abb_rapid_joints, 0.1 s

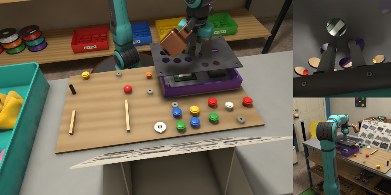R joints -10 -5 105 0 80 64, 589 94 146, 0 -1 -100, 81 59 0, 26. Camera 1074 -308 610, -61 25 -75, 45 89 -6
MoveAbsJ [-9.6,-5.2,105.0,-0.2,80.3,63.8], vmax, fine, tool0;
g_MoveTo 26.3;

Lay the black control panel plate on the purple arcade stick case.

MoveAbsJ [-12.6,-4.6,107.0,0.3,77.5,66.6], vmax, fine, tool0;
g_MoveTo 14.8;
